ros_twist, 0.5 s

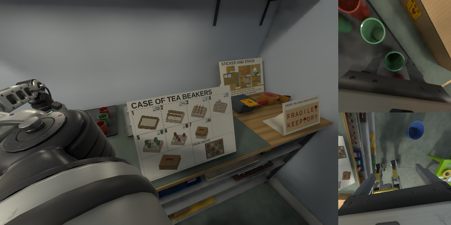R 358 -185 348, 0 0 -100, 0 -100 0, 110. L -43 698 68, 7 -19 -98, -93 -36 0, 66. Base. Head 52 36. Camera 94 69 478, 49 63 -59, 79 -61 0

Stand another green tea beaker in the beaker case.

right_twist: {linear: {x: 0.000, y: 0.000, z: 0.000}, angular: {x: 0.00, y: 0.00, z: 0.00}}
right_gripper: {position: 0.110}
left_twist: {linear: {x: 0.000, y: 0.000, z: 0.000}, angular: {x: 0.00, y: 0.00, z: 0.02}}
left_gripper: {position: 0.046}
cmd_vel: {linear: {x: 0.000, y: 0.000}, angular: {z: 0.000}}
head: {pan: 0.00, tilt: 0.00}
